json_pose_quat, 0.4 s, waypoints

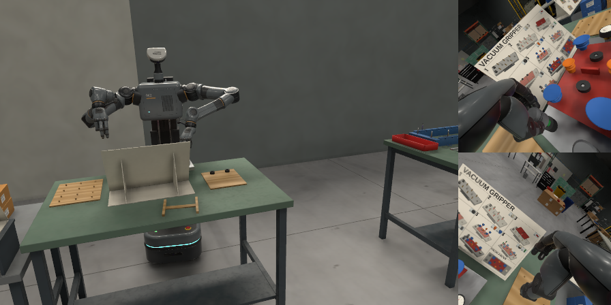R 651 -253 302, 1 0 -100, 99 17 1, 61, tips 17 8 124, 27 85 125, 6 85 125, -13 40 67. L 546 149 147, 0 0 -100, -94 34 0, 24, tips 17 -26 123, 25 -66 124, 6 -68 124, -14 -43 56. Base. Camera 2417 166 692, -95 12 -29, 13 99 -4
{"right": {"position": [0.651, -0.253, 0.302], "rotation": [0.001, 0.646, 0.764, 0.004], "gripper": 0.061, "thumb": [0.017, 0.008, 0.124], "index": [0.027, 0.085, 0.125], "middle": [0.006, 0.085, 0.125], "ring": [-0.013, 0.040, 0.067]}, "left": {"position": [0.546, 0.149, 0.147], "rotation": [0.001, 0.573, -0.819, 0.002], "gripper": 0.024, "thumb": [0.017, -0.026, 0.123], "index": [0.025, -0.066, 0.124], "middle": [0.006, -0.068, 0.124], "ring": [-0.014, -0.043, 0.056]}, "base": [0.000, 0.000, 0.000]}

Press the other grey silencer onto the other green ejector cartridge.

{"right": {"rotation": [0.001, 0.645, 0.764, 0.004], "gripper": 0.060, "index": [0.027, 0.086, 0.125], "middle": [0.006, 0.086, 0.125], "ring": [-0.013, 0.040, 0.066]}, "left": {"position": [0.546, 0.149, 0.137], "gripper": 0.009, "thumb": [0.017, -0.036, 0.121], "index": [0.025, -0.063, 0.123], "middle": [0.006, -0.062, 0.122], "ring": [-0.013, -0.042, 0.057]}}
